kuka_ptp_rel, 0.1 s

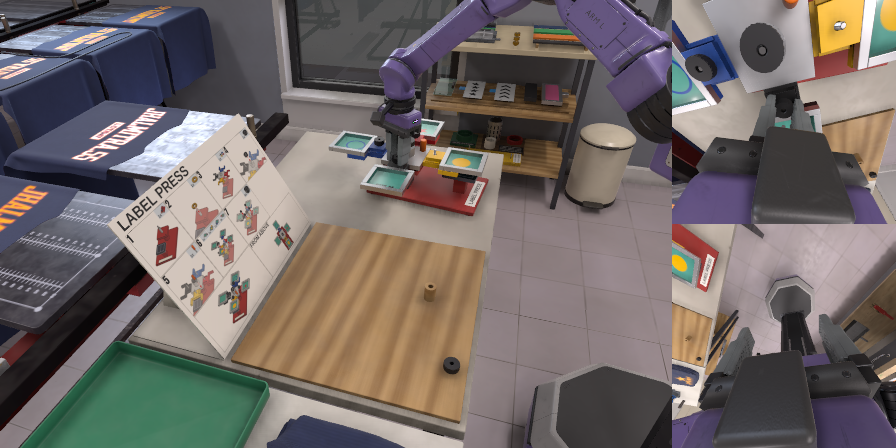R joints 128 20 89 101 89 115 -136, 359 11 389, 0 0 -100, 0 -100 0, 94. L joints 127 10 -28 83 37 -55 -95, 523 472 118, 0 0 -100, -94 -34 0, 25. Torso joints 767. Base. Camera -416 963 693, 76 -27 -59, -35 -93 -4

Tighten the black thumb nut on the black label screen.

R: PTP_REL {A1 0.00, A2 0.05, A3 0.00, A4 0.04, A5 0.00, A6 0.00, A7 -0.01}
L: PTP_REL {A1 0.47, A2 1.17, A3 1.22, A4 -0.15, A5 -2.50, A6 0.18, A7 -5.58}
L: GRIP(0.0)
